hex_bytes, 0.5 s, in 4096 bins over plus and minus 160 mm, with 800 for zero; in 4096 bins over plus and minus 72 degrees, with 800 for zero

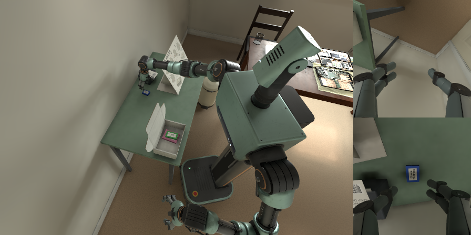R -206 1010 938, -10 99 4, -41 0 -91, 59, tips 0 -39 145, 12 38 146, -12 38 146. L -6 881 53, -45 88 14, 2 16 -99, 66, tips 0 42 146, 12 -41 147, -12 -41 146. Base. Camera 1906, 4 84 53, 100 -5 0

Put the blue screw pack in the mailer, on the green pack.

8317FB97E8008008008678008008008008008008008008008AC83A951800800800792800800800800800800800800800800800800
